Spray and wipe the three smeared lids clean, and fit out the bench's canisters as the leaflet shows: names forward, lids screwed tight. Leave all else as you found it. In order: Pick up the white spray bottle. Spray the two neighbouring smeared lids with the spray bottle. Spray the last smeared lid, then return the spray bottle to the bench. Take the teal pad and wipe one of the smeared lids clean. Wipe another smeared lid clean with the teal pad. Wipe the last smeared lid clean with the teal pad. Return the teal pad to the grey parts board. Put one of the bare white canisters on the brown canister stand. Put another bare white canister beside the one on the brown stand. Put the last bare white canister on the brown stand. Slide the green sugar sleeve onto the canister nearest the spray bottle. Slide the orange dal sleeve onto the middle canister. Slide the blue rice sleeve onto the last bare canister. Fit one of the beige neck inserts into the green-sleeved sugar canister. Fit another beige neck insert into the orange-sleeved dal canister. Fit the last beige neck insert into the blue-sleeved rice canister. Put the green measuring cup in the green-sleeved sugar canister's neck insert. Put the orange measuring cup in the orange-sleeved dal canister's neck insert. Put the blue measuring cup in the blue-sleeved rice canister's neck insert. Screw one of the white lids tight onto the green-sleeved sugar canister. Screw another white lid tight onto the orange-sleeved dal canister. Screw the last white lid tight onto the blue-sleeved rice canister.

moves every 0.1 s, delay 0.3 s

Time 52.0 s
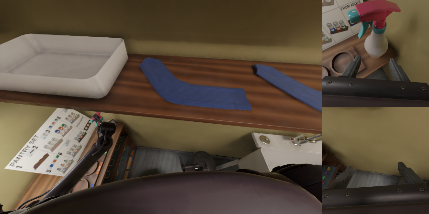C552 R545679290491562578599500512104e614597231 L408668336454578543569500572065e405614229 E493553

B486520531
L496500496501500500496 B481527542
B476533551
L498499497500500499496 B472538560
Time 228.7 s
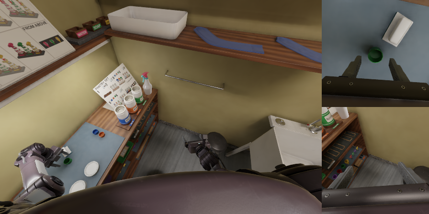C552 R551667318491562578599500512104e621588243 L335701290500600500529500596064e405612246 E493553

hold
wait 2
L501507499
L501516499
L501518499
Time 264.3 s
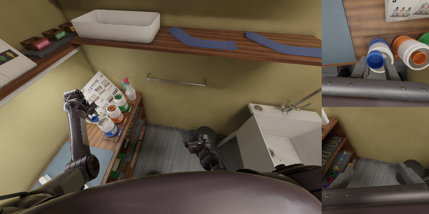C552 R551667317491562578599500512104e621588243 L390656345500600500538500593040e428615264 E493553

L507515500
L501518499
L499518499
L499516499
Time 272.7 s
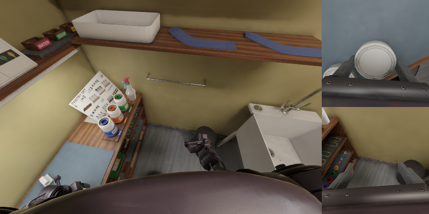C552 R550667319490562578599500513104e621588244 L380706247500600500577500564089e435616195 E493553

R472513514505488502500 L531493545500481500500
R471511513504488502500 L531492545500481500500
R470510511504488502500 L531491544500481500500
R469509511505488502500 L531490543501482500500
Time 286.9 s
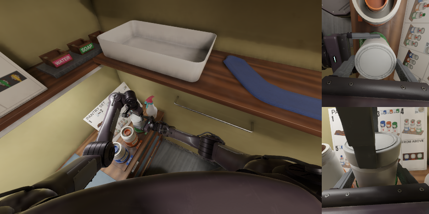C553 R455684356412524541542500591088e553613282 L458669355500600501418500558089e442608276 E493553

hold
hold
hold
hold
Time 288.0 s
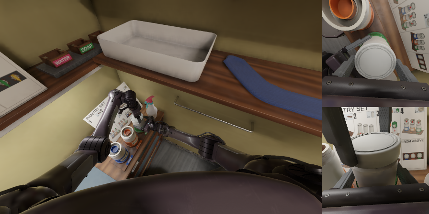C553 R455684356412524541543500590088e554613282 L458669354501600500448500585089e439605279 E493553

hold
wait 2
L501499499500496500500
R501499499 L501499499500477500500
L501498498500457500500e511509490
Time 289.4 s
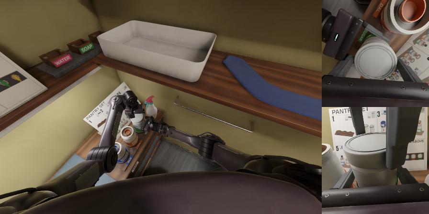C553 R455683355412524541542500591088e554613282 L458670355500600500401500485101e446612271 E493553

L501499498500447501500
L500499498500447500500
L500500499500447500500
L500499499500447500500
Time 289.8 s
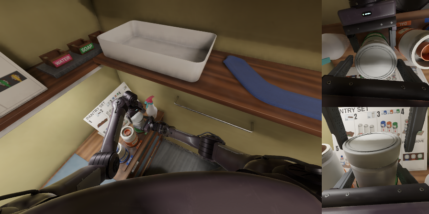C553 R455683355412524541542500591088e554613282 L458670355501600500444500417101e448615267 E493553

L500499499500446500500
L500499499500446500500
L501499499500447501500
L500499498500446501500
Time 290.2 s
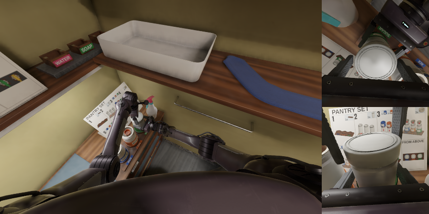C553 R455683355412524541542500591088e554613282 L458670355501600500522500402101e448616264 E493553

L500499499500446500500
L500499499500447500500
L500499499500447500500
L500500498500446500500e506493511
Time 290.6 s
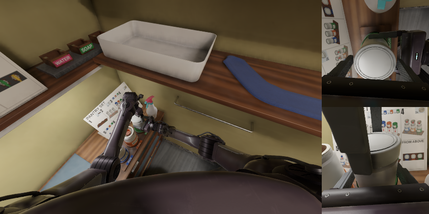C553 R455683355412524541542500591088e554613282 L458670354500600500587500450101e449617264 E493553

L500499499500446500500
L500499499500447500500
L500499499500447500500
L500499499500446500500
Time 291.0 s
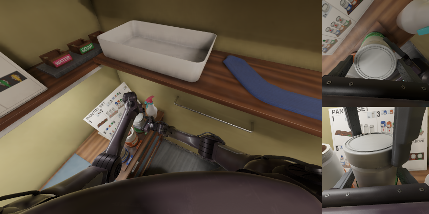C553 R455683356412524541542500591088e554613282 L458670354500600500595500530101e450615266 E493553

L500499498500446500500
L500499498500446500500
L500498498500447500500e508491510
L501498498499447500500e503496505
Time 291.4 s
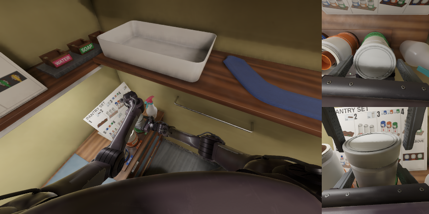C553 R455683355412524541542500591088e553613282 L458670355500600500543499590101e453612270 E493553

L499499498500446500500e501498503
L499499499500446500500e502498503
L500499498500446500500e501498502
L500498498500450500500e500499501
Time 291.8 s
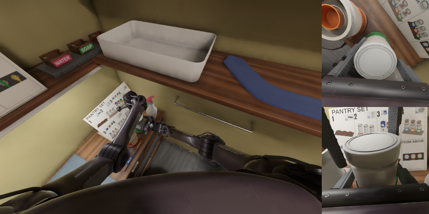C553 R455683355412524541542500591088e553613282 L458670354500600500463500593101e456610273 E493553

L500498498500469500500
L500499499500489500500
L500499499
L500499498500500500460
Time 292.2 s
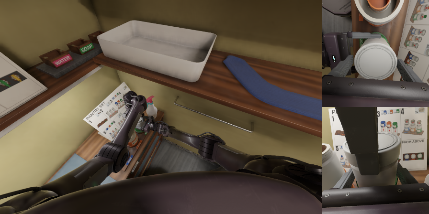C553 R455683355412524541542500591088e554613282 L458670354500600500408500539101e456610273 E493553

L499498498500500500460
L499499498500500500460
hold
L500499498500500500460
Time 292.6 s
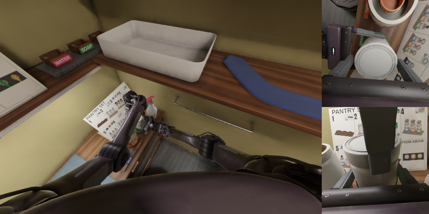C553 R455683355412524541542500591088e554613282 L458670354500600500404500529101e456609274 E493553

L500498498500500500490
L500499498501502500490
L500500498501508500490
L500500498500517500500
L500500499500532500500
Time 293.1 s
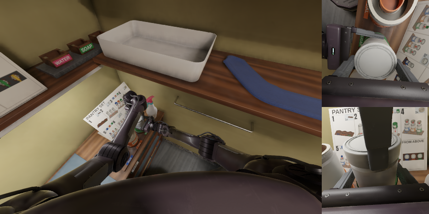C553 R455683355412524541542500591088e554613282 L458670355500600500404500529090e456609274 E493553

L500500499500544500500
L500499498501550500500
L500499498501551500500
L500499498501551500500
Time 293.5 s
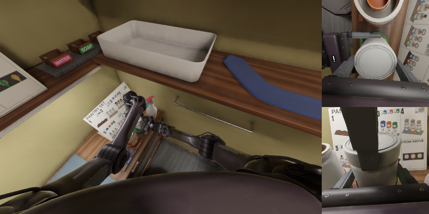C553 R455684356412524541542500591088e553613282 L458670355501600500416501554090e454611272 E493553

L500499499500550500500
L500500499500550500500
L500499499501550500500
L500499499501550500500
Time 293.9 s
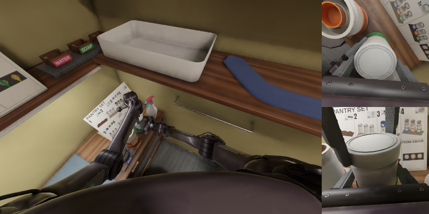C553 R455683356412524541542500591088e554613282 L458670354500600500478500597090e451614268 E493553

L500499499500551500500
L500499499500551500500
L501499499500550499500
L501499499500550499500
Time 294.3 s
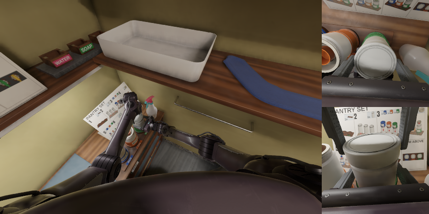C553 R455683356412524541542500591088e554613282 L458670354500600500551500586090e449616264 E493553

L501499499500551500500
L501499499500551500500
L500498499500551500500
L500498499500550499500
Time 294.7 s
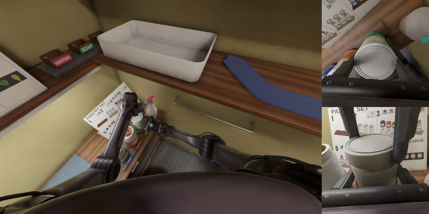C553 R455683356412525541542500591088e554613282 L458670354500600500597500526090e448617264 E493553

L501499499500550499500
L501499499500550500500
L501498499500551500500
L501498499500551500500
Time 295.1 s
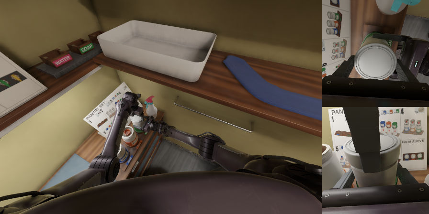C553 R455683356412524541542501591088e554613282 L458670354500600500587500451090e448616264 E493553

L501498499500550500500e494490516
L501498499500550500500
L501498499500551500500
L501498499500551500500
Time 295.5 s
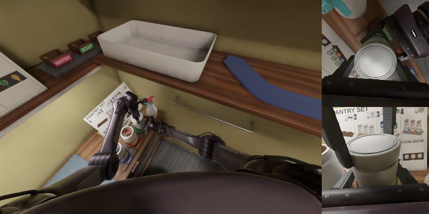C553 R455683356412524541542501591088e554613282 L458670354500600501528501404090e447615267 E493553

L501498499500551500500
L501498498500551500500e493490512
L501498498500548500500e496494507
L501499498500537500500e498496505
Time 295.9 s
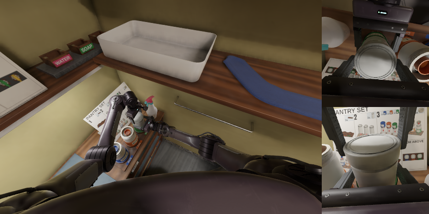C553 R455683355412524541542500591088e554613282 L458670354500600501453500412090e444611273 E493553

L501499498500525500500
L500499498500514500500e498497503
L499499499500507500500
hold
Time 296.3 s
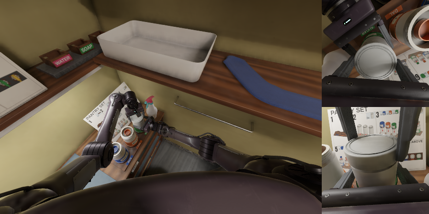C553 R455683356413524543544500590088e554614282 L458670355500600500409500459090e442609275 E493553

L500498498
L500498498500504501500
L500498498500512501500
L500498498500520500500e497498503
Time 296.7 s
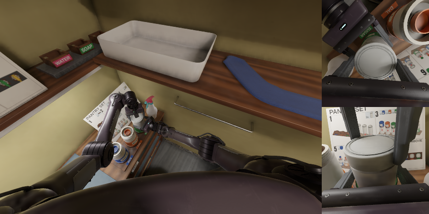C553 R455684356413524543545500590087e554614281 L458671355501600500405501469090e442609276 E493553

L500498497500518500500
L501498497
L501499497500507500500
L500499497
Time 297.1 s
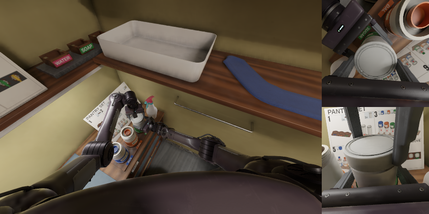C553 R455683355414524545546499589087e554614281 L458671355500600500402500481090e442609276 E493553

hold
L500498497500505500500
L500498497500512500500e500499502
L500499497500519500500
L500499497500515500500
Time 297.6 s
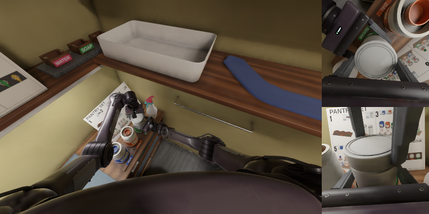C553 R455684355413524544545499589087e554614281 L458671355500600500401500484089e441609276 E493553

hold
hold
R500498497500493501521 L499498497500508500515
hold
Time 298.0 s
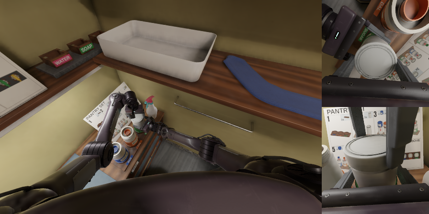C553 R455683356415524546547500588087e554614280 L458671355501600501400501495089e442609276 E493553

hold
hold
R501498498500495500500
L501499499
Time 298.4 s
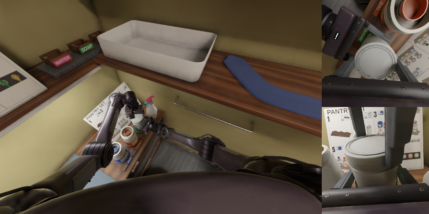C553 R455683356414524546547500588087e554614280 L458670355501600501400501496089e441609276 E493553

R501498498
hold
R502498497 L500497498
R513495493 L501489498e508500500
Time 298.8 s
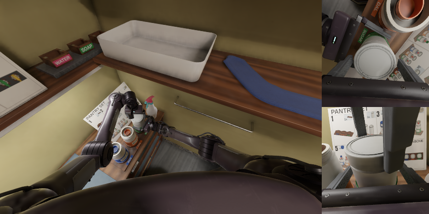C553 R455683356412524542543500590108e554613282 L458670355501600501400501502104e441608276 E493553

R526492487 L501481499e517501499
R533490484 L501476499e519500499
R532489484500501500500 L499476501500498501504e515498501
R524491488499503499500 L487478511502492500500
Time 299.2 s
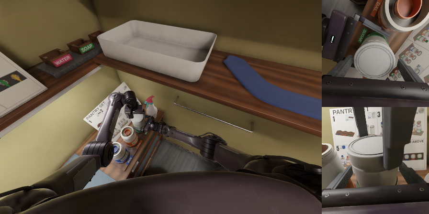C553 R458683354412524541542500591108e558614281 L458669355501600501400501503104e443609275 E493553

R516496491499505499500 L472482520504486500500
R512501492499506498500 L458489520505483500500
R513506490499506497500 L450498512505483499500
R515507489499506498500 L450503497505482499500
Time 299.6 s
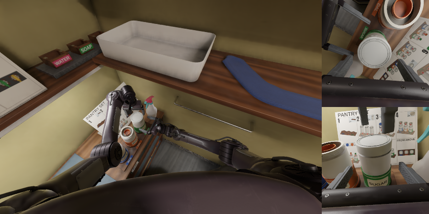C553 R469679349413525542543500590108e575614277 L456660356500600501400500500104e448609276 E493553

R517508489499507498500 L453506483506482500500
R518507490499507498500 L459509472506482500500
R519508490499507498500 L463510466505482500500
R518508491498507498500e508500492 L466512462504482500500
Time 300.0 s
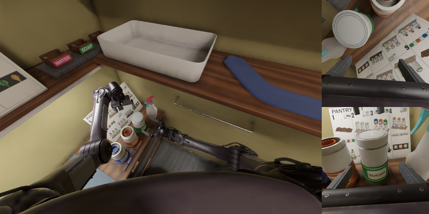C553 R477681344418529550552500585108e582615270 L436658362500600509404503471108e439609275 E493553

R518507491498507497500 L468513459504482500500
R518506492499507498500 L471512456504482500500
R519506491498507498500 L474512454504482500500
R520505491498506498500 L476512453503482499500
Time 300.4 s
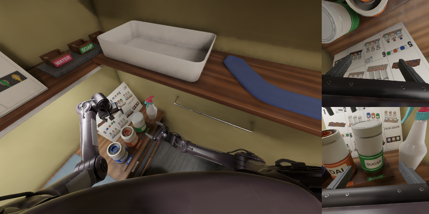C552 R484685341425533558561500579108e586615265 L418662349497599516416506446108e436618261 E493553

R520504491498506498500 L478512452503482499500
R521504492498507498500 L479512451503482500500
R520502492498507498500 L480512451502482500500
R521502491498507498500 L481512450502482500500e503497452
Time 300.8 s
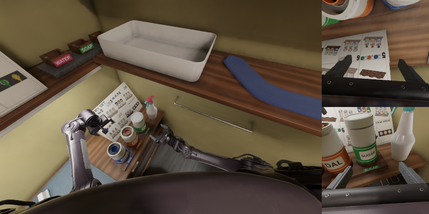C552 R493687338432537564569500573108e590615260 L406668330493598521434511426108e436624241 E493553

R521501492498507498500 L482512449502482500500e505493452
R521500493498507498500 L483512448501481500500
R522499493498507498500 L484512448501481499500
R521498492498507499500 L484512448500482499500
